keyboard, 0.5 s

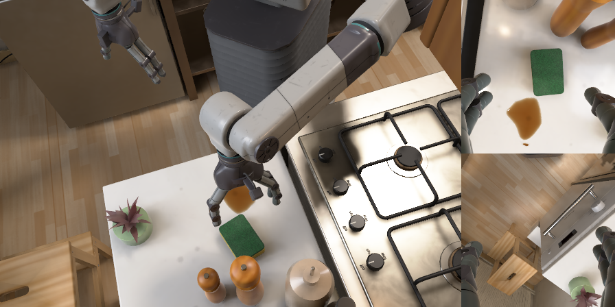R -302 747 678, 0 100 0, 87 0 -49, 126, tips 0 -75 146, 12 74 147, -12 74 147. L -51 819 345, 5 97 -26, -91 -6 -41, 109, tips 0 64 145, 12 -62 147, -12 -62 147. Camera 951, -9 86 50, 100 10 0

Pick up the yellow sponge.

L> a12 f29 s6 k1 q5
